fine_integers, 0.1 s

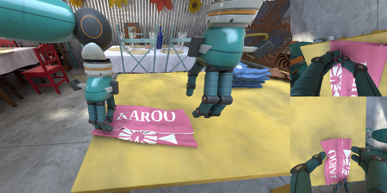R 386 -124 915, 0 2 -100, -100 4 0, 64, tips 0 -41 146, 12 40 146, -12 40 146. L 384 112 826, -21 4 -98, 96 -17 -21, 0, tips 0 5 147, 12 -3 148, -12 -5 147. Base. Head 0 35. Camera 196 0 1059, 82 0 -57, 0 -100 0
38582,-12432,91469,-21636,22590,177,6369,0,-4108,14553,1152,3956,14643,-1152,3984,14634,38368,11239,82623,-22752,-19081,2093,0,0,461,14664,1152,-336,14758,-1151,-535,14733,0,0,0,-2,6106

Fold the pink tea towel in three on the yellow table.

38591,-12523,91669,-21551,22501,180,5259,0,-3308,14553,1151,3156,14643,-1152,3184,14634,38477,11237,83121,-22719,-19225,2008,0,0,-2352,12895,1151,1867,13538,-1152,1589,13603,17,14,-2,-2,6097
